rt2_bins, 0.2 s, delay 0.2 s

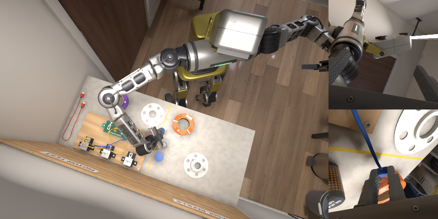R 305 -318 52, -37 47 -80, -93 -19 32, 16. L 213 363 413, -11 -97 23, 32 19 93, 110. Base. Camera 423 -321 1187, -20 4 -98, 21 98 -1

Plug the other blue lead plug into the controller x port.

0 122 112 130 80 144 128 255 128 128 128 128 128 128 0 128 128 128
